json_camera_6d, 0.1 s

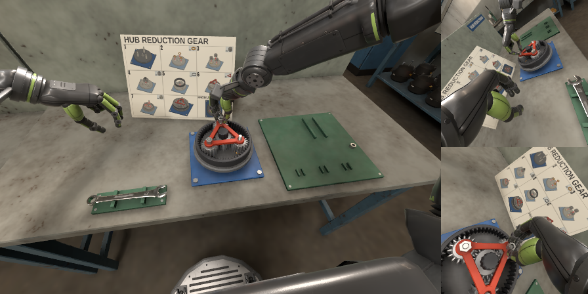R 2 -95 573, 0 65 76, -66 -57 49, 9, tips 14 33 125, 23 58 125, 6 56 124, -10 43 56, -22 41 51. L -291 -57 461, 16 57 81, -86 48 -17, 26, tips 15 -27 124, 23 -67 126, 6 -67 125, -10 -40 66, -21 -39 59. Base. Head -9 50. Camera 488, 0 -64 -77
{"right": {"position": [0.002, -0.095, 0.573], "rotation": [-0.755, 0.498, -0.426, -0.655, -0.572, 0.493], "gripper": 0.009, "thumb": [0.014, 0.033, 0.125], "index": [0.023, 0.058, 0.125], "middle": [0.006, 0.056, 0.124], "ring": [-0.010, 0.043, 0.056], "little": [-0.022, 0.041, 0.051]}, "left": {"position": [-0.291, -0.057, 0.461], "rotation": [0.483, 0.670, -0.564, -0.862, 0.478, -0.170], "gripper": 0.026, "thumb": [0.015, -0.027, 0.124], "index": [0.023, -0.067, 0.126], "middle": [0.006, -0.067, 0.125], "ring": [-0.010, -0.040, 0.066], "little": [-0.021, -0.039, 0.059]}, "base": [0.000, 0.000, 0.000], "head": [-0.157, 0.874]}

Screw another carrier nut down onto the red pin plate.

{"right": {"position": [0.002, -0.095, 0.574], "rotation": [-0.853, 0.399, -0.336, -0.522, -0.651, 0.551], "gripper": 0.000, "thumb": [0.016, 0.045, 0.121], "index": [0.022, 0.052, 0.123], "middle": [0.006, 0.052, 0.123], "ring": [-0.010, 0.043, 0.056], "little": [-0.022, 0.041, 0.051]}, "left": {"position": [-0.290, -0.057, 0.461], "rotation": [0.483, 0.671, -0.563, -0.862, 0.477, -0.171], "gripper": 0.026, "thumb": [0.015, -0.027, 0.124], "index": [0.023, -0.067, 0.126], "middle": [0.006, -0.068, 0.125], "ring": [-0.010, -0.040, 0.065], "little": [-0.021, -0.039, 0.059]}, "base": [0.000, 0.000, 0.000], "head": [-0.156, 0.874]}
